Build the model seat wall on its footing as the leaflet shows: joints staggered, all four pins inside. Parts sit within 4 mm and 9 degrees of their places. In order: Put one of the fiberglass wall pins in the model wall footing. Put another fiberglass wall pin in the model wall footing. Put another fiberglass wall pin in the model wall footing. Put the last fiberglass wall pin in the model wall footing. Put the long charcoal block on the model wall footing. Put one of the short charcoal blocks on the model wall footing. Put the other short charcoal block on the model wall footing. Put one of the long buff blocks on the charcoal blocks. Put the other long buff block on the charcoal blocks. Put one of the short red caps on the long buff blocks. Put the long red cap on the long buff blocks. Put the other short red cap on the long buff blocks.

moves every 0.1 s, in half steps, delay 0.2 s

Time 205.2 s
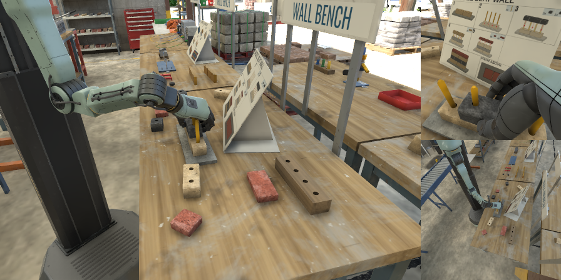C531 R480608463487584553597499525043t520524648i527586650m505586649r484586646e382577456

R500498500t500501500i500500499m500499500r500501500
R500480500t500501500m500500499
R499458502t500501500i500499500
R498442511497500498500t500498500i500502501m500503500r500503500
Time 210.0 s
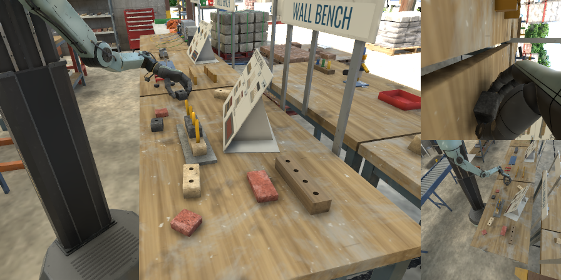C531 R455623582538565434586501551054t520519649i528592650m505592650r484591646e383558524

Rt500504500i500495500m500495500r500494500
Rt500504500i499500500m500500499r500494500
Rt500507499i500497499m500499499r500498500
Rt501514498i500493499m500496499
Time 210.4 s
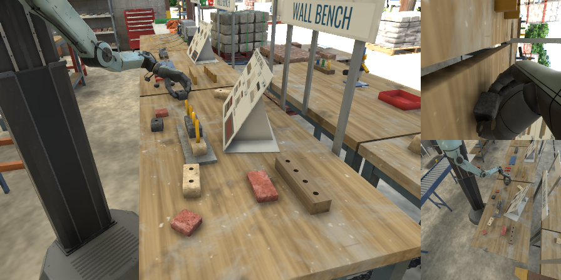C531 R455623583538565434586501551046t520522649i527587650m505587650r484584646e383558524

Rt501519496i500489498m500493499
R500496500t501518496
R499478497t501519496i500487497m500492498r500498500
R502460489500502500500
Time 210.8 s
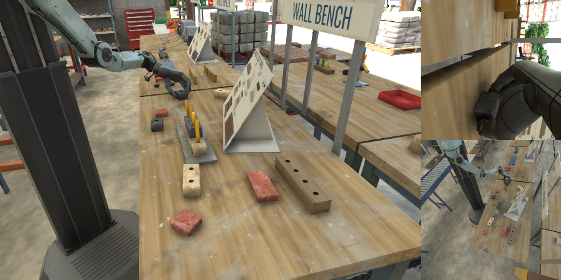C531 R455623582538565434586501551043t520525649i527587650m505587650r484582646e383558524

R508452467500504500500
R512452443498506499500
R517456422498506499500
R522460408498508499500
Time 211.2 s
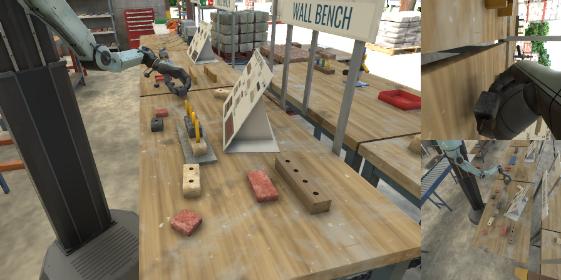C531 R456617579537565434587501550042t520525649i528586650m505587650r484580646e382562519

R523462399498510499500
R523462399498510499500
R523462399498510499500
R523462399498510499500
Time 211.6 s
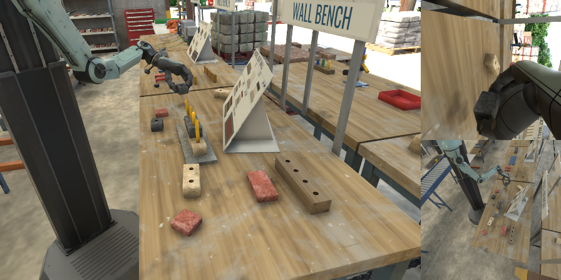C531 R460607560534565432589501545042t520525649i528586650m505586650r484580646e381570504

R522464401498510499500
R522464401497510501500
R525462400497510501500
R525462400498508499500
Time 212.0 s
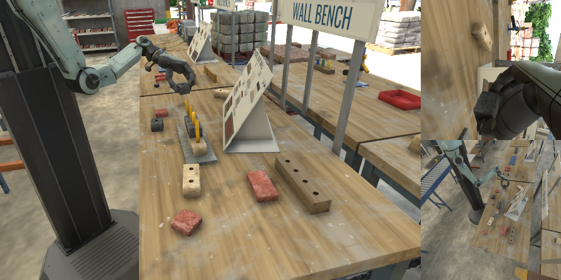C531 R465600537529565430592500538042t520525649i528586650m505586650r484580646e379575490

R522464401498508499500
R522462401498510499500
R522462401498510499500
R523464402498510499500
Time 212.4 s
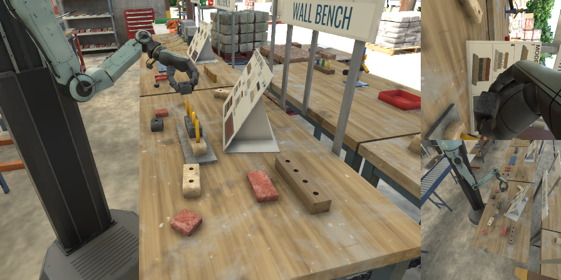C531 R469592515524565428595501532042t520525649i528586650m505586650r484580646e376577480

R521472413498508499500
R516482426498506499500
R511500452498504499500
R506520477
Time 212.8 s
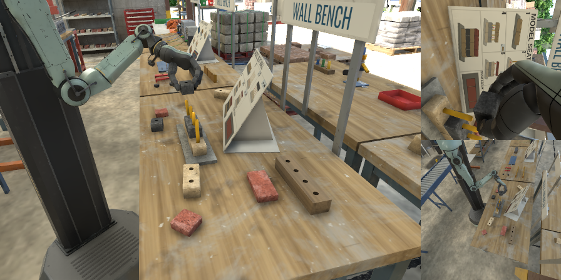C531 R474584494519565427597501526042t520525649i528586650m505586650r484580646e375578474

R502522494
hold
hold
hold
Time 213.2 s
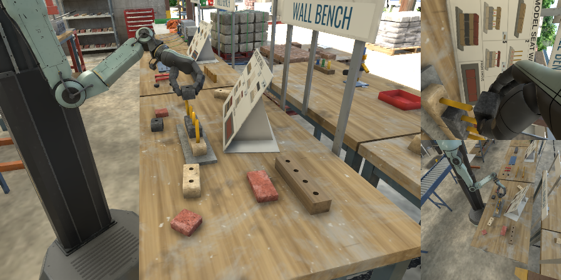C531 R475587486518565426597501524042t520525649i528586650m505586650r484580646e373579471

R496502502
R492506502497500501500t499519496i499488498m501492498
R489508502
R491506503
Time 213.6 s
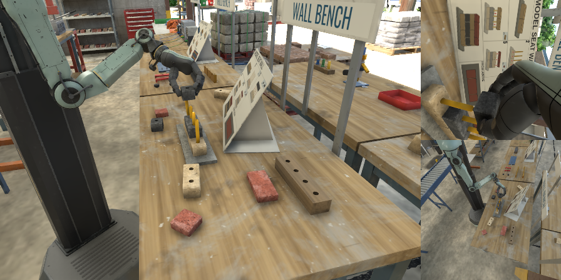C531 R475587487518565426597501524042t520525649i528586650m505586650r484580646e372579471

R494504501r500497499
R497502501
R500510500
R500522500
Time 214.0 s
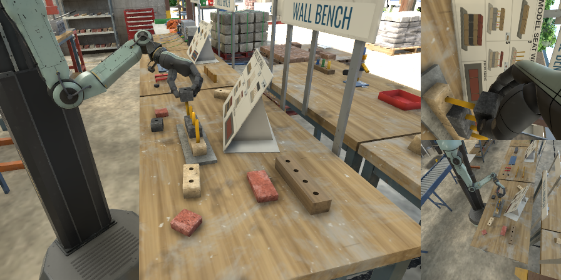C531 R473589487518564425597501524042t520525649i527586650m505586650r484580646e371579471

R504534498
R507542497
R507548497
R504550498
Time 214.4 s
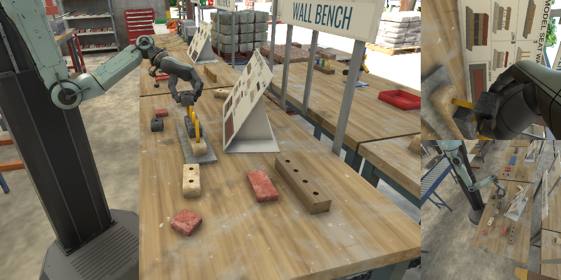C531 R474595487518564425597501524042t520525649i527586650m505586650r484580646e370579470

R501548498
R500544500
R500536500
R500526500
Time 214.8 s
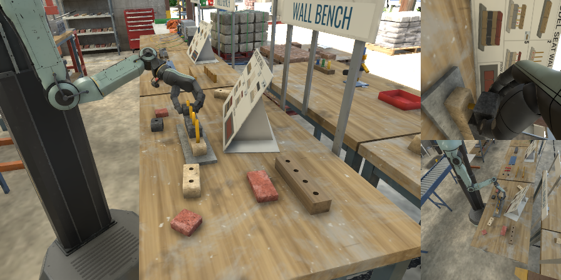C531 R475605486518564425597501524042t520525649i527586650m505586650r484580646e369579468

R498514499
hold
hold
hold
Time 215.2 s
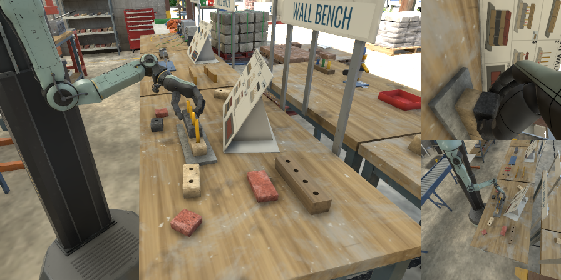C531 R475610486518564425597501524042t520524649i527586650m505586650r484580646e368579468

hold
R502502501t500510498i500494499m500496499r500499500
Rt500501500i500500501m500499500r500501500
Rt500499500i500501500m500501500
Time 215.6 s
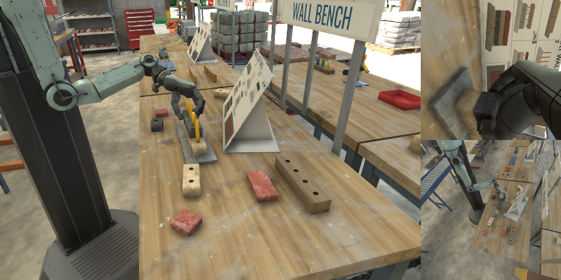C531 R475610486518564425597501524043t520524649i527586650m505586650r484580646e368579468

R500498500t500501500
R500482500t500501500r500501500
R500462500t501500500i500501500m500501500r500501500
R494440501t500496500i500505500m500505500r500505500
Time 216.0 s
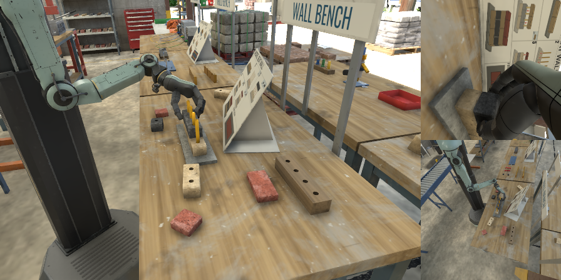C531 R475610486518564425597501524046t520522649i527588650m505588650r483581646e368579468

R487428505502502501500t500493500i500508500m500508500r500511500
R463432516502506501500t500491500i500510500m500510500r500514500
R440448524502508501500m500508500r500514500
R419474529502508501500
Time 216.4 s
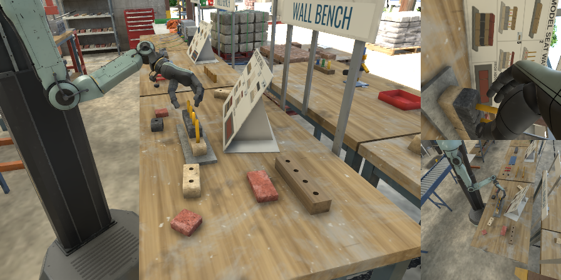C531 R472597487517565426597501523058t520517649i527594650m505594650r483590646e369579469

R410498528503510499500t500499500
R412526522504512501500
R418550517503510502500
R432564511502508501500
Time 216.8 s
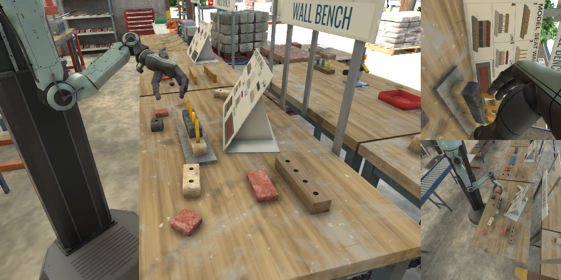C531 R455593494513567427598500518068t520512649i527599650m505600650r483601646e366579467

R447568507502508501500
R466558503
R486540503
R497522501
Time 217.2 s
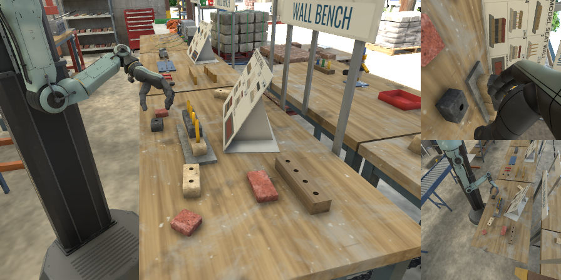C531 R441606496509568427599499512068t520512649i527599650m505600650r483601646e361579460

R500508500
hold
hold
R498514499502500501500
R498532499t500502500i500499500m500498500r500498500
